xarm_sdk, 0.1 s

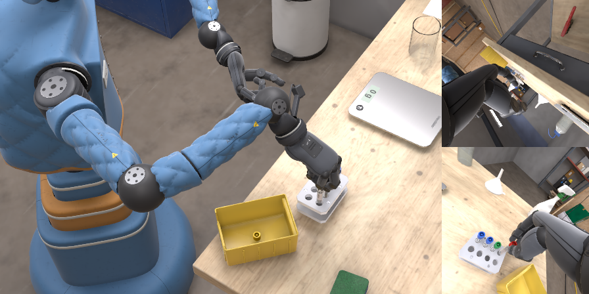R 586 -496 134, 3 0 -100, 70 -72 2, 7, tips 17 32 123, 24 56 125, 6 56 124, -14 43 56. L 554 -179 81, 88 -48 -3, 46 82 33, 20, tips 23 -21 124, 27 -80 121, 6 -35 66, -15 -74 122. Camera 314 -1375 1409, 5 62 -78, 98 -17 -7
right.set_servo_cartesian([586.0, -495.8, 134.2, 178.8, -1.1, 44.2])
right.set_gripper_position(65)
right.move_thumb(17.0, 32.3, 123.3)
right.move_index(24.3, 56.3, 125.0)
right.move_middle(5.6, 56.0, 124.3)
right.move_ring(-13.6, 42.9, 56.1)
left.set_servo_cartesian([554.0, -178.9, 80.7, 95.6, 70.6, 66.6])
left.set_gripper_position(176)
left.move_thumb(22.7, -21.0, 123.9)
left.move_index(26.6, -79.8, 121.3)
left.move_middle(5.6, -35.0, 66.4)
left.move_ring(-14.9, -73.5, 121.6)

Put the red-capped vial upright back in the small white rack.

right.set_servo_cartesian([585.8, -495.6, 131.5, 178.7, -1.7, 44.2])
right.set_gripper_position(0)
right.move_thumb(19.0, 52.3, 116.3)
right.move_index(23.3, 44.7, 120.4)
right.move_middle(5.6, 48.5, 120.5)
right.move_ring(-13.5, 42.9, 56.1)
left.set_servo_cartesian([553.9, -178.8, 80.7, 95.6, 70.6, 66.6])
left.set_gripper_position(172)
left.move_thumb(22.8, -20.8, 123.9)
left.move_index(27.0, -79.6, 121.3)
left.move_middle(5.6, -34.8, 66.7)
left.move_ring(-14.8, -73.0, 121.5)
